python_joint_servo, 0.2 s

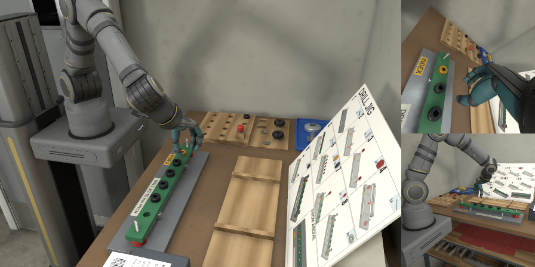R joints 33 20 -2 107 45 62 -119, 432 -129 106, 4 -1 -100, 53 85 1, 33, tips 13 16 104, 20 62 105, 6 63 106. Torso joints 519. Base. Camera 666 -793 534, -25 84 -48, 96 26 -4
arm.servo_j([0.583, 0.356, -0.030, 1.863, 0.778, 1.083, -2.073])
arm.gripper.move(0.033)
arm.move_thumb(0.013, 0.016, 0.104)
arm.move_index(0.020, 0.062, 0.105)
arm.move_middle(0.006, 0.063, 0.106)
torso.move(0.519)
base.move(0.000, 0.000, 0.000)

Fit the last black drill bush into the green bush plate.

arm.servo_j([0.460, 0.296, 0.046, 1.958, 0.821, 0.943, -1.960])
arm.move_index(0.020, 0.062, 0.106)
